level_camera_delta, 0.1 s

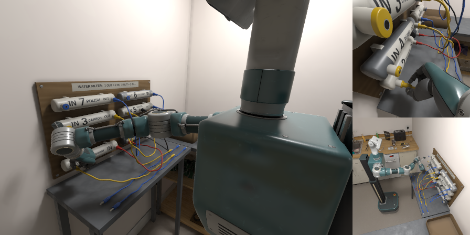R -403 400 599, -51 84 16, 53 16 83, 3, tips 14 35 124, 16 61 126, 7 45 62, -10 43 56, -22 42 50. Base. Camera 505, 1 27 96, 100 -5 0

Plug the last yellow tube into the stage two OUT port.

R524487499499493494508t500493500i499505499m500497504r500499502l500499503 B500500500
